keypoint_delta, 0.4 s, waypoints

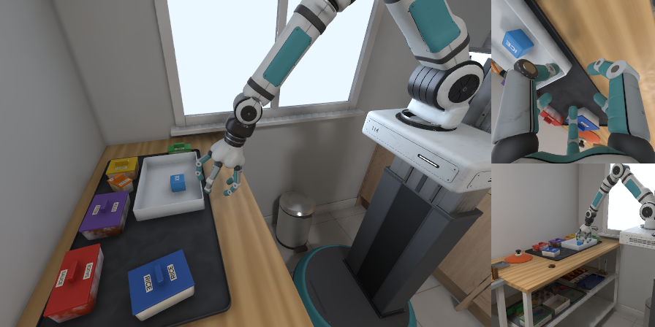R -87 426 544, -37 93 -3, 23 6 -97, 79, tips 0 -48 147, 46 -15 147, 28 38 147, -28 38 147, -46 -15 147. Base. Camera 1428, 0 55 84, 100 -1 0

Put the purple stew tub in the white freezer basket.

R500500500499500505501500496t500500500i499500500m500500500r500500500l501500500 B588471501
